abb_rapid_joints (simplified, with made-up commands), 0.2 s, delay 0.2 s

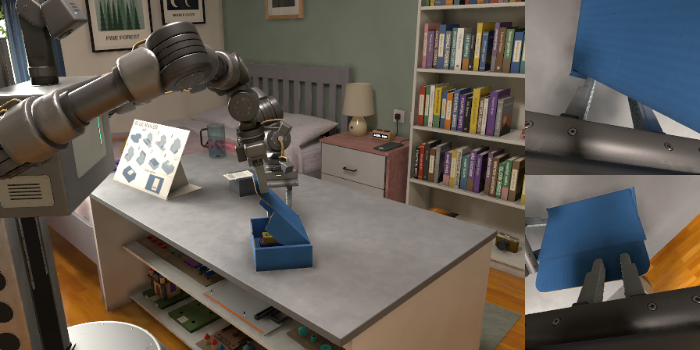R joints 116 3 -111 91 -69 15 -8, 557 -32 815, 18 2 -98, 11 -99 0, 22. L joints 103 15 -125 83 -46 20 -101, 599 110 684, 2 -24 -97, -99 -10 0, 45. Torso joints 507. Base. Camera 564 -1148 1209, -1 95 -31, 100 0 -3
T_ROB_R: MoveAbsJ [115.8,3.2,-110.9,90.9,-68.7,15.2,-8.2], v10, fine, tool0;
T_ROB_R: g_MoveTo 22.3;
T_ROB_L: MoveAbsJ [103.2,14.7,-125.1,82.7,-46.0,20.0,-101.3], v10, fine, tool0;
T_ROB_L: g_MoveTo 45.3;
Set_torso [506.6];
Set_base [0.0,0.0,0.0];

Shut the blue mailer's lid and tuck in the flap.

T_ROB_R: MoveAbsJ [108.9,4.9,-111.5,103.0,-66.9,4.0,1.2], v300, fine, tool0;
T_ROB_L: MoveAbsJ [102.3,14.1,-125.6,81.9,-45.9,19.5,-101.5], v30, fine, tool0;
Set_torso [505.6];
